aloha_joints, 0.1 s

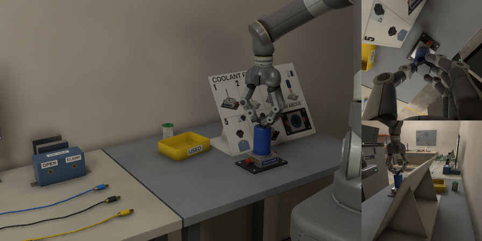R joints 64 19 49 104 -37 76 128, 517 -195 166, 0 0 -100, -93 -36 0, 34, tips 0 -25 174, 30 16 175, 0 32 178, -30 17 174. Torso joints 717. Camera -318 885 607, 72 -62 -31, -66 -75 -3
[1.114, 0.330, 0.851, 1.814, -0.648, 1.324, 2.229, 0.22, 0.000, -0.025, 0.174, 0.030, 0.016, 0.175, 0.000, 0.032, 0.178, -0.030, 0.017, 0.174, 0.717]

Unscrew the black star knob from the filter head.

[1.169, 0.346, 0.920, 1.820, -0.679, 1.328, 1.937, 0.12, 0.000, -0.007, 0.167, 0.030, 0.013, 0.174, 0.000, 0.012, 0.173, -0.030, 0.014, 0.174, 0.717]
